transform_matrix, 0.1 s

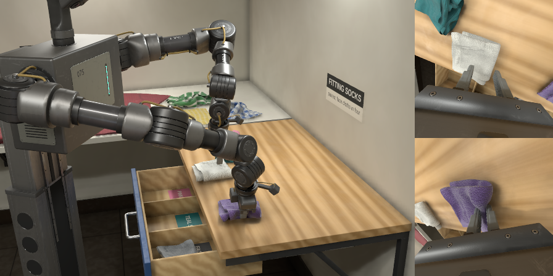R 559 82 827, -18 40 -90, 38 -81 -44, 13. L 402 332 892, -13 18 -98, 56 -80 -22, 44. Base. Camera 893 -1212 1608, -30 88 -37, 95 31 -3
right matrix: 0.906 0.382 -0.183 0.559 0.424 -0.813 0.398 0.082 0.003 -0.438 -0.899 0.827; gripper: 0.013
left matrix: 0.820 0.557 -0.128 0.402 0.572 -0.800 0.182 0.332 -0.001 -0.222 -0.975 0.892; gripper: 0.044
base: 0.000 0.000 0.000

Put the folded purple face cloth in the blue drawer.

right matrix: 0.905 0.383 -0.184 0.557 0.425 -0.814 0.397 0.085 0.002 -0.438 -0.899 0.853; gripper: 0.006
